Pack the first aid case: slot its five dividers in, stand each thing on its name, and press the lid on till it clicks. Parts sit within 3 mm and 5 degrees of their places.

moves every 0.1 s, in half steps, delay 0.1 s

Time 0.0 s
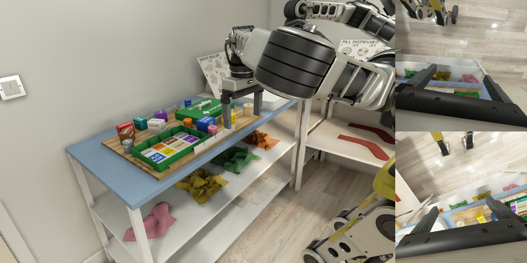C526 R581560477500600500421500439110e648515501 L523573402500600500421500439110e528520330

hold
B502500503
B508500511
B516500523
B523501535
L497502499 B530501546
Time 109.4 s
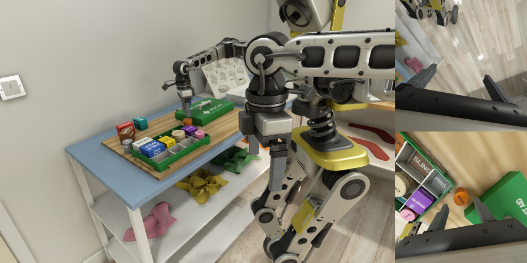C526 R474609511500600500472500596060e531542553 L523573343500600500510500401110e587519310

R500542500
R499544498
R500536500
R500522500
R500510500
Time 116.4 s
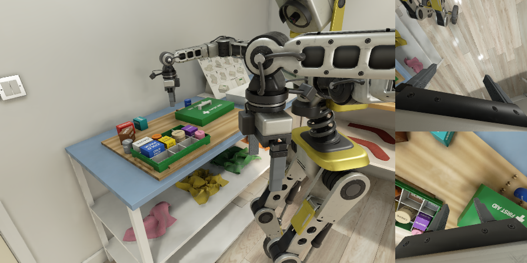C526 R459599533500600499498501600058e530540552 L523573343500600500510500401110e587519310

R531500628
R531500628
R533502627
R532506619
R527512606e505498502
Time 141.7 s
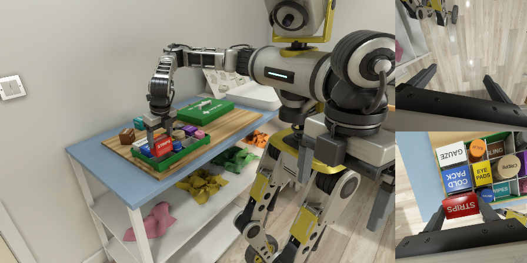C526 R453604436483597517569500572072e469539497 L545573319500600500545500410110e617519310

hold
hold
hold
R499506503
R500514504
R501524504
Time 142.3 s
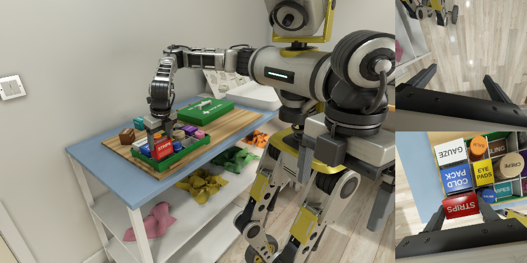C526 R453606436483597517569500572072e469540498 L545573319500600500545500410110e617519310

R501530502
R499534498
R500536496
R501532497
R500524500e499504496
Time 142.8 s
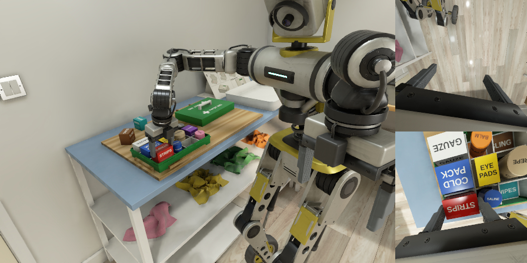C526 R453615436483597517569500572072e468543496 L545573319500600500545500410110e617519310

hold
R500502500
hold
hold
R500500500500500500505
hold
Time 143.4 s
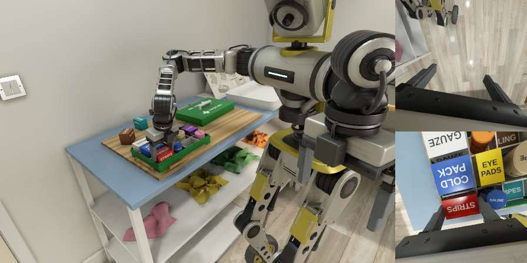C526 R453617436483597517569500572072e468543496 L545573319500600500545500410110e617519310

hold
hold
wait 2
R500480500
R499456503500498500500
R489436511497496499500
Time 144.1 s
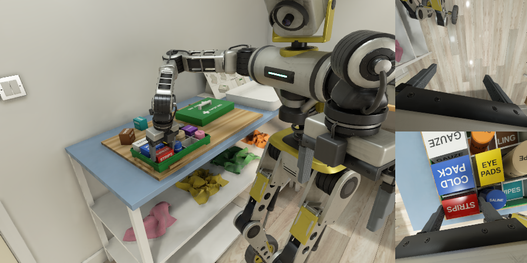C526 R453614436483597517569500572077e469542497 L545573319500600500545500410110e617519310

R477428524497492497500
R456440547496484495500
R435460569495476493500
R420482585494470491500e535496568
R413494590494468490503
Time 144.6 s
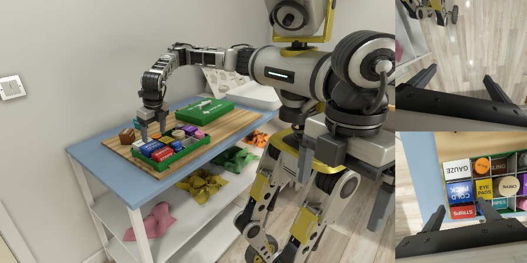C526 R442600448485598511558500581077e475538511 L545573319500600500545500410110e617519310

R410500594494466490500
R411502595496466489500
R413502597496466489500
R415502594496466489500
R417504589498468490500
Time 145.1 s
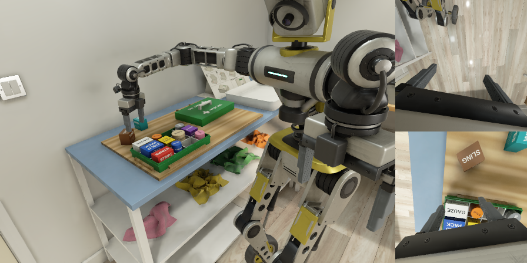C526 R419600473494600502531500595080e478540517 L545573319500600500545500410110e617519310

R426512579499470492500
R448526555500478494500
R470536533501488497500
R486532514502494499500
R494522502
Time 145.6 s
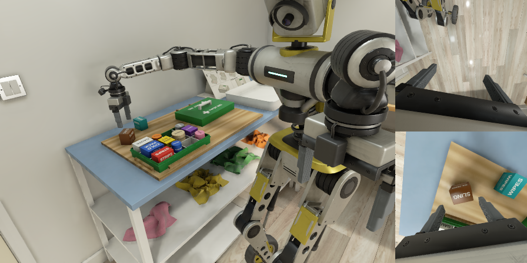C526 R405605489500600500513500599080e474544509 L545573319500600500545500410110e617519310

R499512498
hold
hold
hold
R499516498
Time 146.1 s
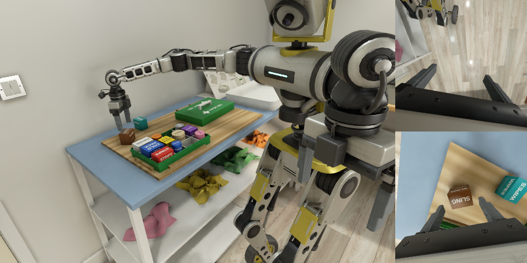C526 R404608489500600500512500599080e473544509 L545573319500600500545500410110e617519310

R499530496500498500500
R500542496
R499544498
R500536500
R500522500
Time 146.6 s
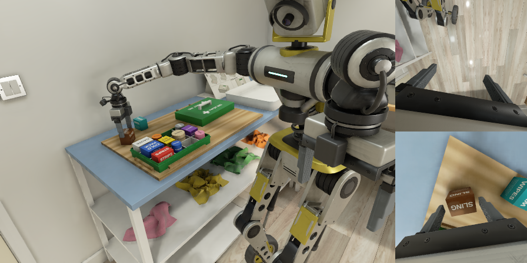C526 R404617489500600500512500599080e473548507 L545573319500600500545500410110e617519310

R500510500
hold
hold
R500498500500500500479
hold
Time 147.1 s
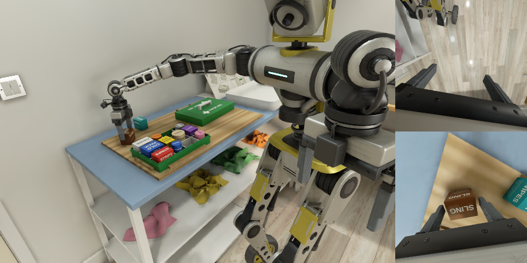C526 R404619489500600500511500599068e473549507 L545573319500600500545500410110e617519310

R500500500
R500500500500500500497
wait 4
R500480500
R500458500
R500436500
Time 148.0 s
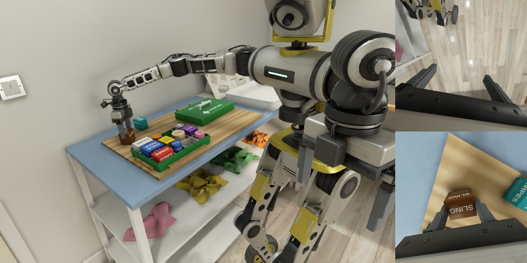C526 R404616489500600500511500599060e473547507 L545573319500600500545500410110e617519310

R502424499e506464509
R512422497500504500500
R529428497500510500500
R562448495500522500500
R591468490500534500500
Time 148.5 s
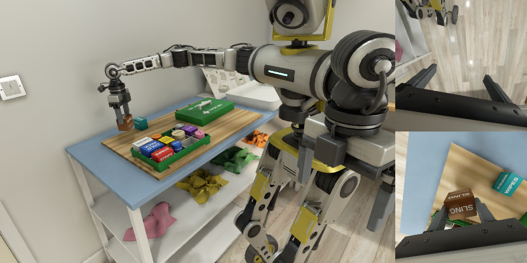C526 R409597488500600500517500599060e478539516 L545573319500600500545500410110e617519310

R613486486499544498500
R623496484499546498500
R625502485499546498500
R621508485499546498500
R606520486499540498500
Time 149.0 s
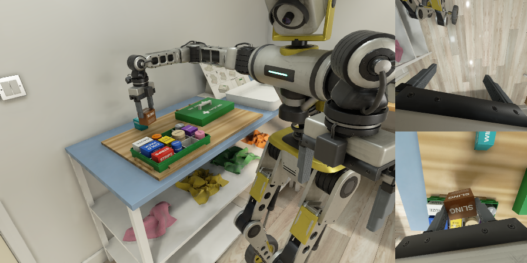C526 R439594484499600500553500585060e495542534 L545573319500600500545500410110e617519310

R586532490499532498500
R551542493499520498500
R518546497
R502538499
R500524500
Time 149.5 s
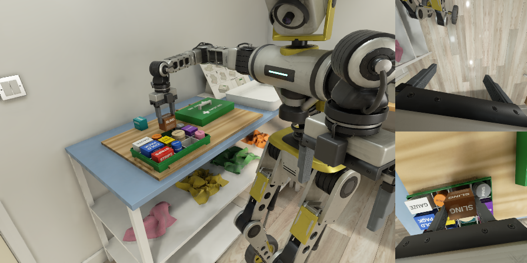C526 R454604482500600500569500572060e500544538 L545573319500600500545500410110e617519310

R500512500
hold
hold
hold
R502506499
R502514499
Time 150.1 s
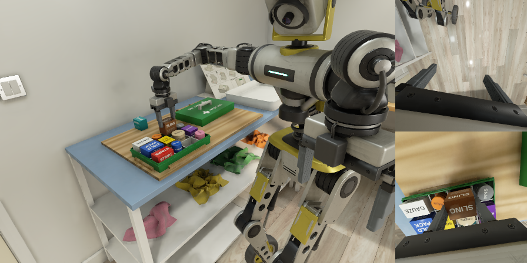C526 R454606482500600500569500572060e500544537 L545573319500600500545500410110e617519310

R502524499
R499530498
R500534500
R498536501
R498530501
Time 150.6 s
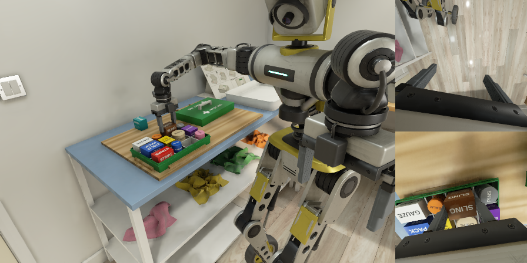C526 R454614482500600500569500573060e499545537 L545573319500600500545500410110e617519310

R500522500
R500512500
hold
hold
R500502500500500500505
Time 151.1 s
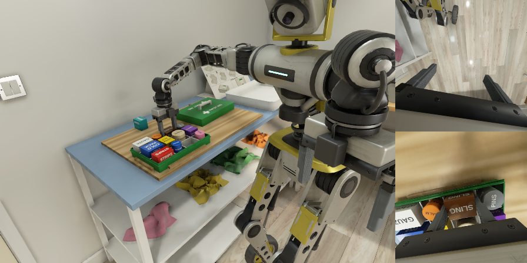C526 R454618482500600500569500572060e499545536 L545573319500600500545500410110e617519310

hold
hold
hold
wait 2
R500476500
R499452503500498500500
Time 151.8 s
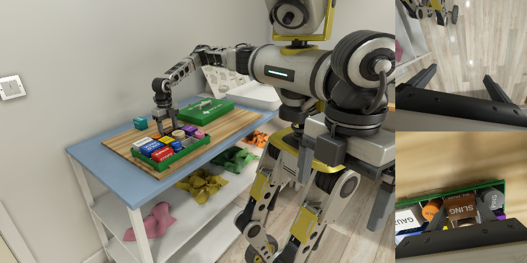C526 R454617482500600500569500572065e499545537 L545573319500600500545500410110e617519310

R490434513500488500500
R475428525500474500506
R452440547500450500500
R430460568500428500508
R418480582500414500500
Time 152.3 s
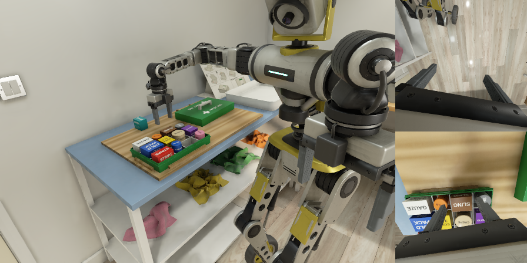C526 R447601490500600500547500588077e500544538 L545573319500600500545500410110e617519310

R417492584500410500500
R417500584500408500500
R415502585501408502500
R416506582503412501500
R419510579503414501503e448494456
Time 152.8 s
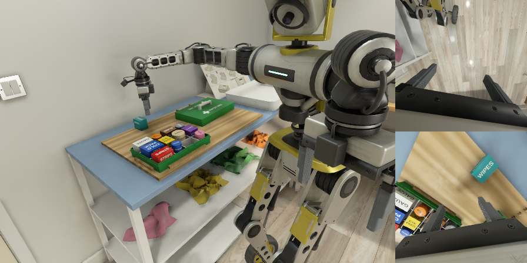C526 R425599512501600499468501595077e492544532 L545573319500600500545500410110e617519310

R434520567501428502500e453496456 Le500496500
R454532546501450502500
R474536526503472503500
R488530509
R497520503501498502500
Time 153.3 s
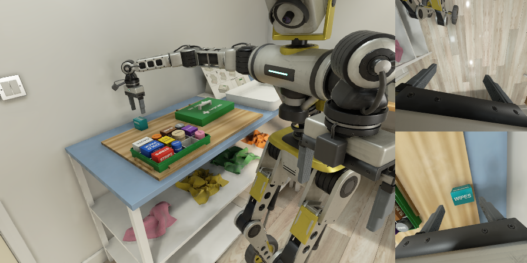C526 R412606525500600500428500569080e484544524 L545573319500600500545500410110e617518310

hold
R500502500
hold
hold
R500516500
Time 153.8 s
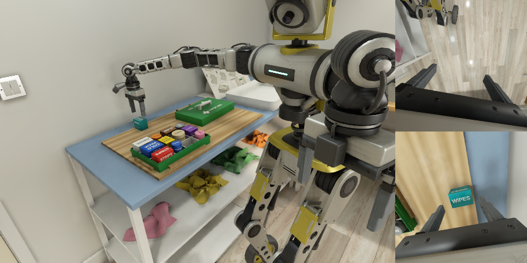C526 R412608525500600500428500569080e484545524 L545573319500600500545500410110e617518310

R500532500
R500542500
R500544500
R500534500
R500522500
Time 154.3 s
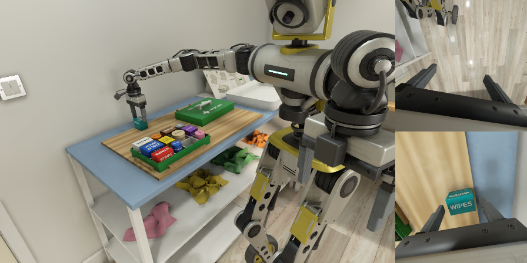C526 R412617525500600500428500569080e483548522 L545573319500600500545500410110e617518310

R500510500
hold
hold
R500500500500498500478
hold
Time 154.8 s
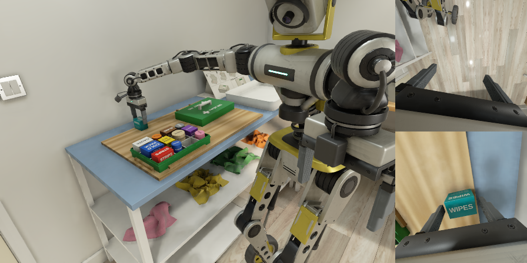C526 R412619525500600500427500569065e483548522 L545573319500600500545500410110e617518310

hold
hold
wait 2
R500480500
R500458500
R500434500
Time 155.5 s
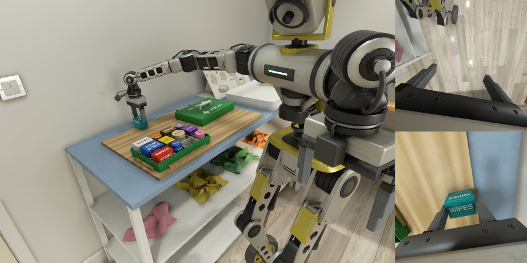C526 R412614525500600500427500569060e483547523 L545573319500600500545500410110e617518310

R501422497500502500500
R509422490500508500500
R522430479499516498500
R547448456499532498500
R568468432500546500500
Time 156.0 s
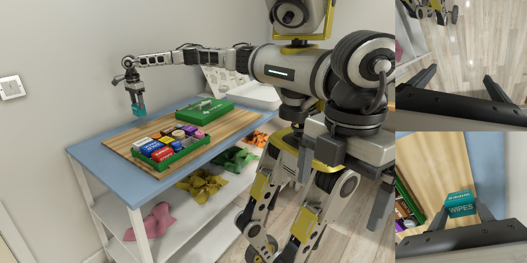C526 R417596520500600500437500577060e489542529 L545573319500600500545500410110e617518310

R582486420500556500500
R588496414499560498500
R591502408499564498500
R593502408499564498500
R593502408499564498500
